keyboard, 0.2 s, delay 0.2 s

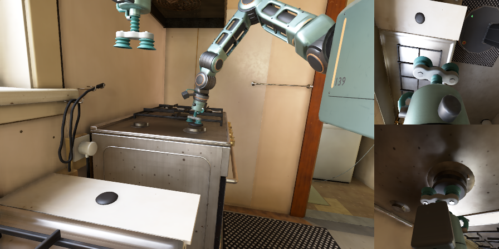R 35 157 848, -21 97 15, 76 26 -59, 0. L -96 -61 358, -3 100 7, 96 5 -29, 40. Camera 304, 1 20 98, 100 -5 0

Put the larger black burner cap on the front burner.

R> a1 f5 s1
